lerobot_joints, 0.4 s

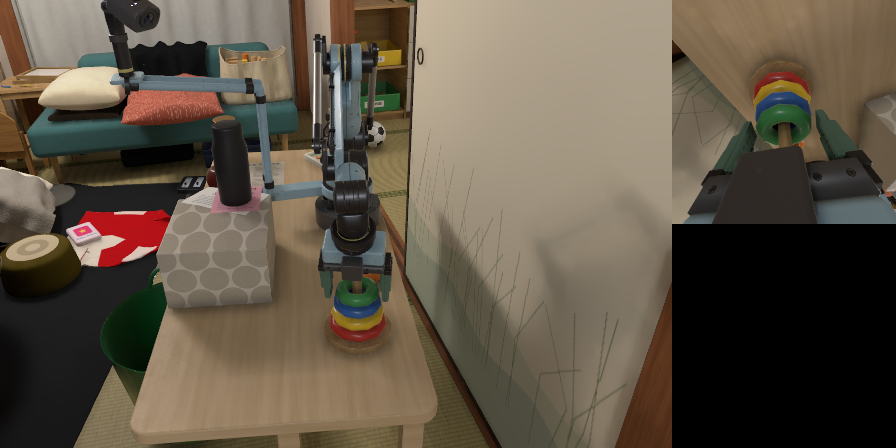R joints 12 36 116 2 105 9, 409 -75 745, -25 9 -96, -34 -94 0, 86. Camera 1140 -246 1308, -85 16 -50, 20 98 -3
{"j1.pos": 11.5, "j2.pos": 36.0, "j3.pos": 116.2, "j4.pos": 2.3, "j5.pos": 105.1, "j6.pos": 8.5, "grip.pos": 92}

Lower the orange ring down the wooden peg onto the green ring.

{"j1.pos": 11.5, "j2.pos": 33.1, "j3.pos": 110.2, "j4.pos": 2.3, "j5.pos": 105.1, "j6.pos": 8.5, "grip.pos": 92}
